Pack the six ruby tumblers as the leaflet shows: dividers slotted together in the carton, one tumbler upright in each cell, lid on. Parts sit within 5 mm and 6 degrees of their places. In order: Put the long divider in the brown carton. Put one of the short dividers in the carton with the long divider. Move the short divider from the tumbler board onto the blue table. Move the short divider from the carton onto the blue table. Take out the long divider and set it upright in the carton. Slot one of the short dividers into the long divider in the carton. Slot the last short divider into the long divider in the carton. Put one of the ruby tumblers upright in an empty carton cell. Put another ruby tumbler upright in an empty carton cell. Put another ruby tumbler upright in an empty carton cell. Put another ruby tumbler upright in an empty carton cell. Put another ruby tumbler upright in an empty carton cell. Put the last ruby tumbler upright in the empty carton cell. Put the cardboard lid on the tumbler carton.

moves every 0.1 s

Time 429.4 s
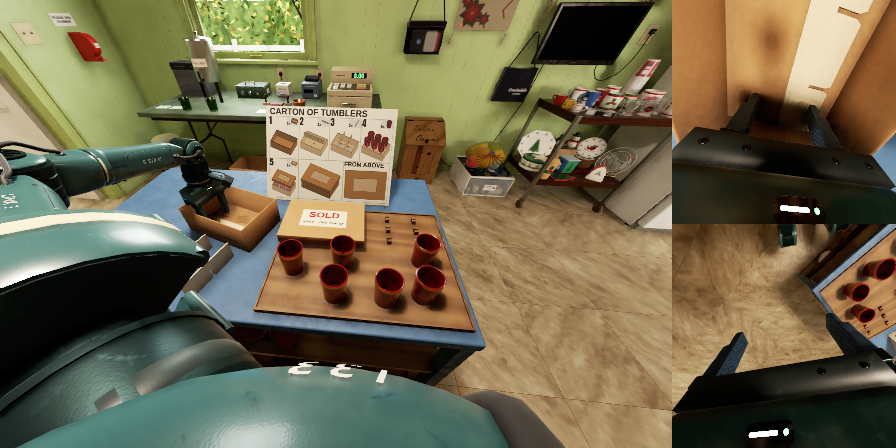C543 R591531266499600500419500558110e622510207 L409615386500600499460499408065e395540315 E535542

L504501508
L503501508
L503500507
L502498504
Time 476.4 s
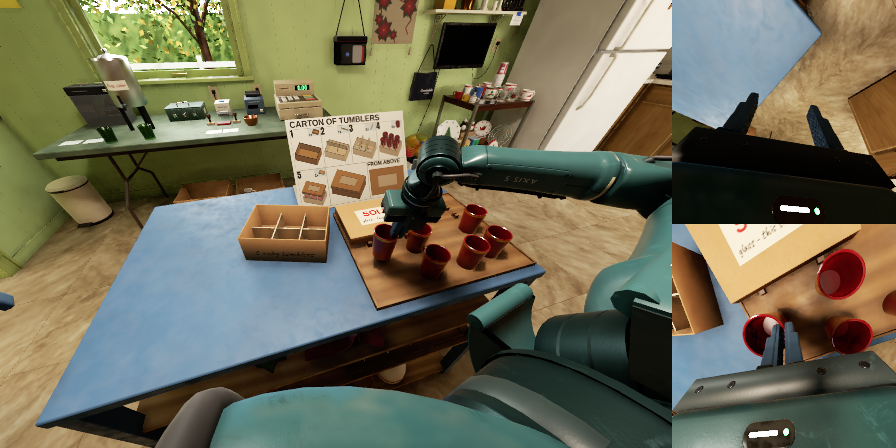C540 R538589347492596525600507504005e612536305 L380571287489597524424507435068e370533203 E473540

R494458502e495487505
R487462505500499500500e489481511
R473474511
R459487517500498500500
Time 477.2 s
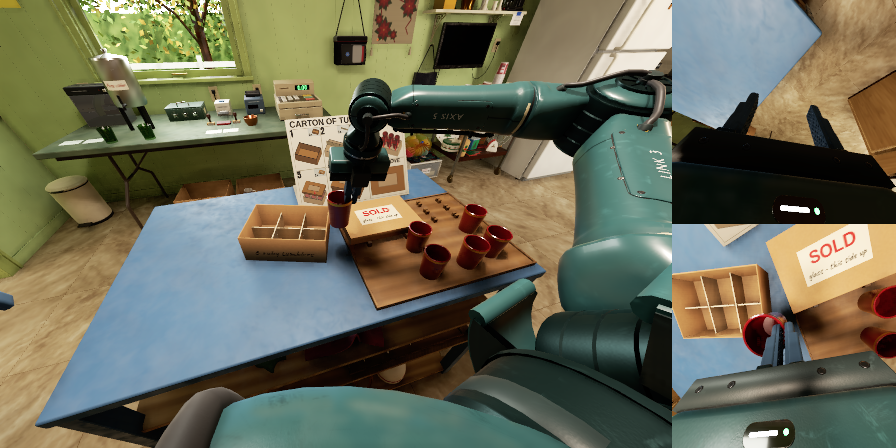C540 R509574360491597524599507510005e587520324 L380571287488597524424507435068e370533203 E473540

R450500520501497501500e452490519
R451500520501497501500e452491515
R451500521501497500500
R451501521501497500500
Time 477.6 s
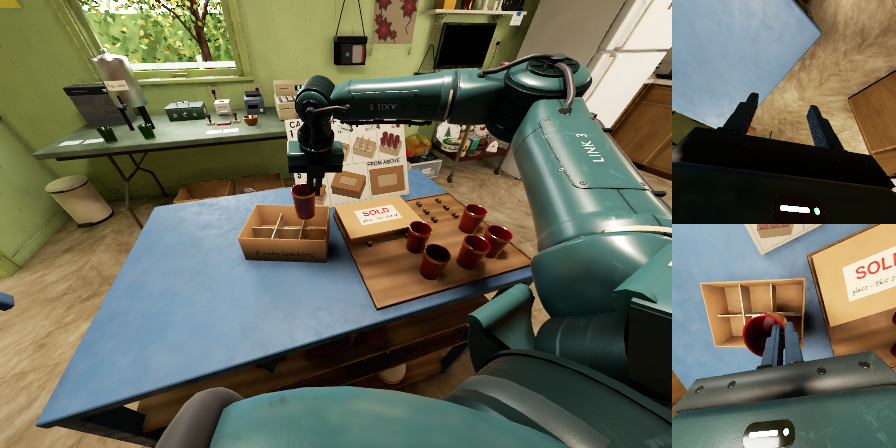C540 R487574370490597524599506514005e566516332 L380571287488597523424507435068e370533203 E473540

R451500521501497501500
R452500520500497501500
R453504520500497501500
R457508518501498500500
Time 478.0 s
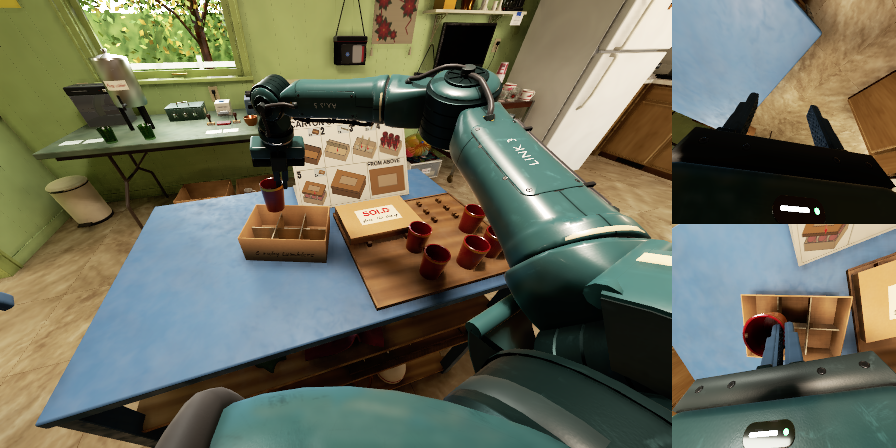C540 R467576378489597523598507518005e543519334 L380571287488597523424507435068e370533203 E473540

R468510514501499500500
R480509510
R491506506
hold
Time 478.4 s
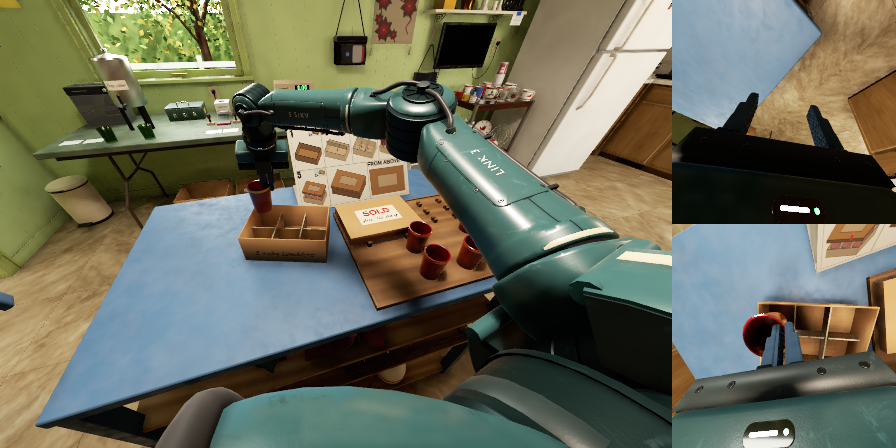C540 R459579382489596524598507519005e530523333 L380571287489597523424507435068e370533203 E473540

R500500501
hold
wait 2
R500512500
R499524500500499499500
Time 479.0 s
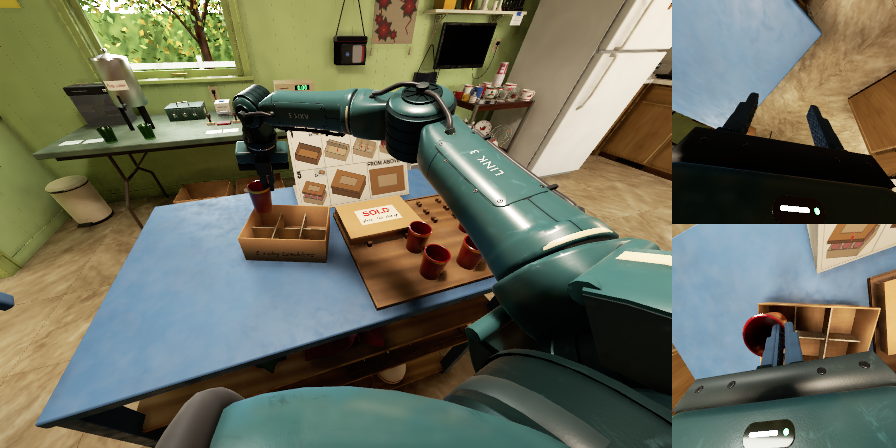C540 R459581382489596524598507519005e530524333 L380571287489597524424507435068e370533203 E473540

R499533500
R499535500
R500534500
R500530500
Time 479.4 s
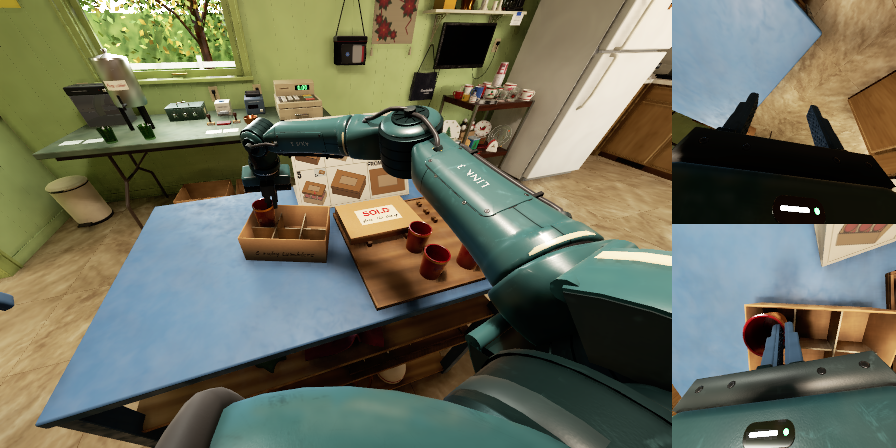C540 R459595382490597524598506520005e529531334 L380571287489597524424507435068e370533203 E473540

R500522500
R500514500
R500506500
hold
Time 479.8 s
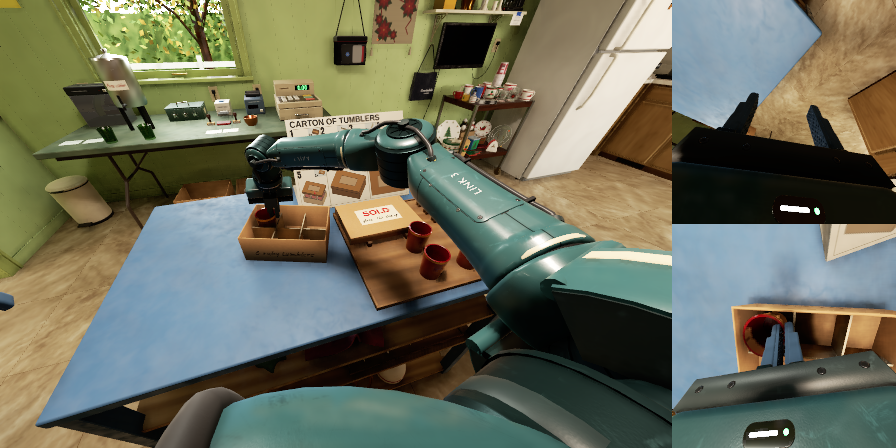C540 R459602382490596524598506520005e529535334 L380571287489597524424507435068e370533203 E473540

hold
hold
R500501500500500500514
R500501500500500500508
hold
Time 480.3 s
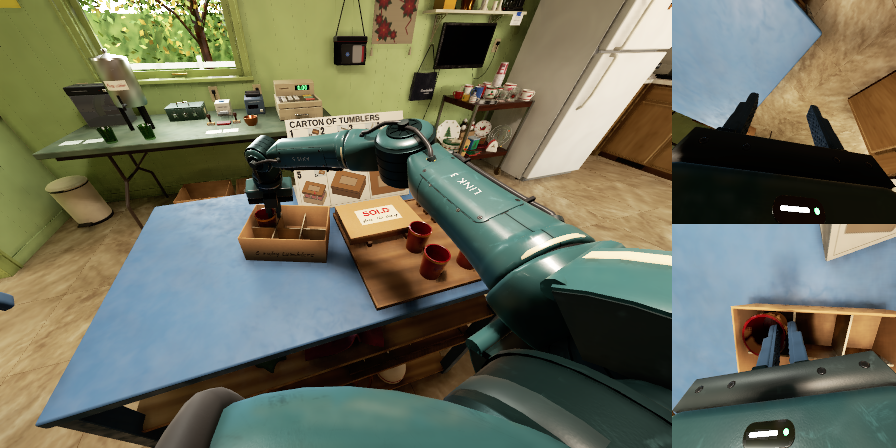C540 R459603382490596524598505520013e529535334 L380571287489597524424507435068e370533203 E473540

hold
R500492500
R500478500
R506468499
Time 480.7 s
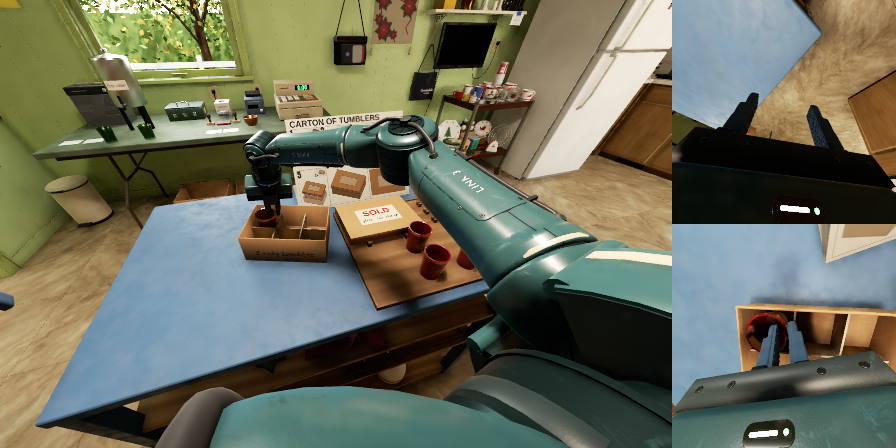C540 R459598382490596524598506520013e529533334 L380571287489597523424507435068e370533203 E473540

R517467497499501500500
R532475495497502500500e533479504
R545488493496502500500
R554498492496502499500
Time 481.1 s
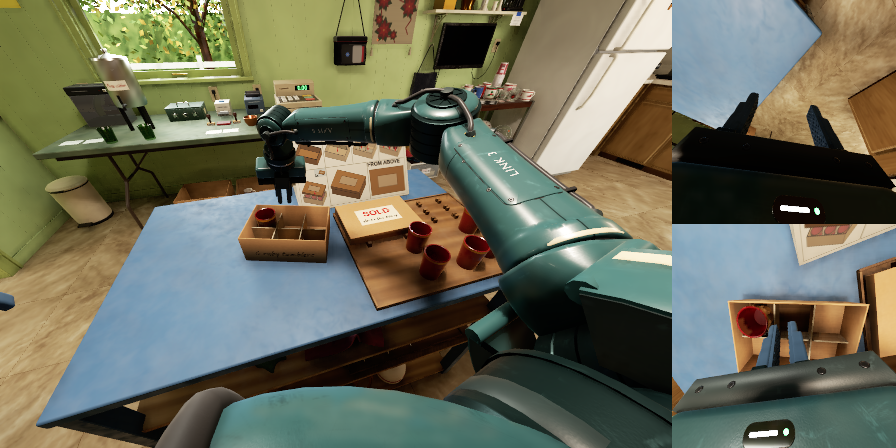C540 R468588380490597522598506518013e543525335 L380572287489597524424507435068e370533203 E473540

R556501491496502499500
R556500491496502500508
R556501491495502500500
R557501491495502499500
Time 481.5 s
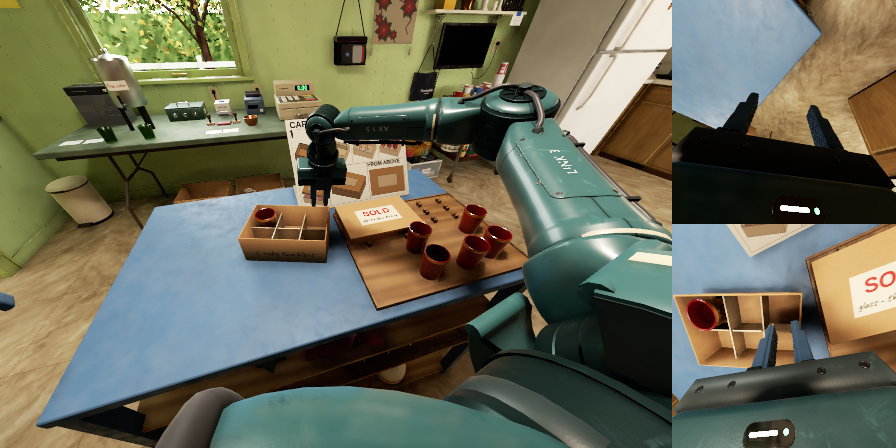C540 R495588375490598516599508514021e567524333 L380572287489597524424507435068e370533203 E473540

R557501491495502499500
R556501491495502499500
R556501492495502499500
R556501492496502499500
